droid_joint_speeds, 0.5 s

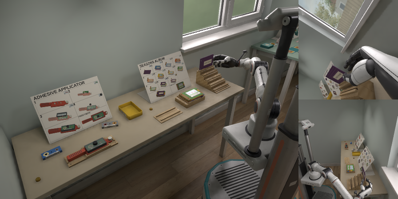R joints 31 70 45 50 121 -63, 763 -106 159, -22 97 10, 98 22 0, 18, tips 21 47 177, 34 86 178, 9 86 178, -14 57 94, -30 56 85. Torso joints 378. Base. Camera -716 944 924, 80 -25 -54, -32 -95 -4

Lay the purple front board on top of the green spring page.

[-0.06, -0.19, 0.34, 0.06, -0.09, -0.10, 0.87, 0.000, 0.000, 0.000, 0.000, 0.000, 0.000, 0.000, 0.000, 0.000, 0.000, 0.000, 0.000, 0.000, 0.000, 0.000, 0.000, 0.000, 0.000, 0.000]
